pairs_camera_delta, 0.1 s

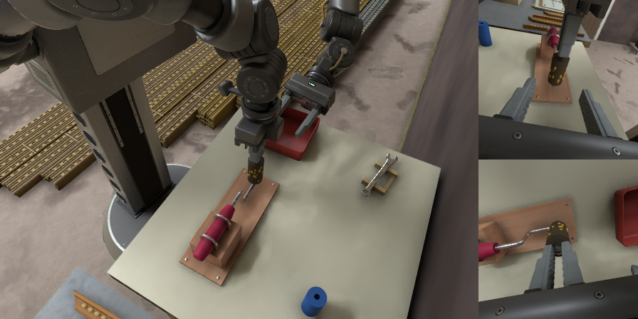R 37 -13 705, 0 61 79, 47 -70 54, 12. L 110 -80 763, -59 79 -18, -78 -49 39, 60. Base. Camera 682, 0 -62 -79

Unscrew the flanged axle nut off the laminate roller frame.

R: position x=+0 y=-2 z=-3 rotation rx=+0.0 ry=+0.1 rz=+0.1 grip=+15 | L: position x=+0 y=+0 z=+0 | base forward=+0 left=+0 turn_left=+0.0
